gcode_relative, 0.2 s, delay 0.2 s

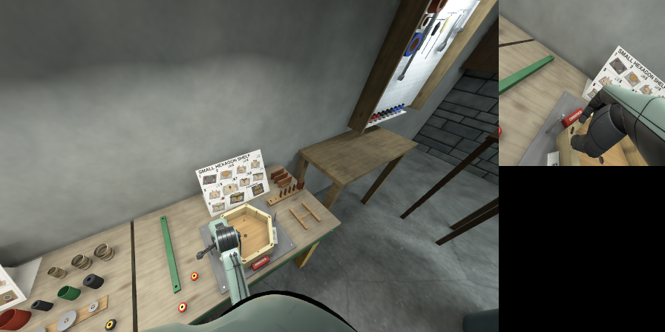R 344 328 122, -2 0 -100, 62 79 -1, 16, tips 19 32 149, 20 81 151, 8 53 89, -13 48 79. Base. Head 28 42. Camera 104 39 902, 66 34 -67, 46 -89 0

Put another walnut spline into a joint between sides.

G91 G1 X0.2 Y-0.3 Z0.4 A0.0 B0.0 C-0.3 S16.5
M100 (base) 0.0 0.0 -4.0
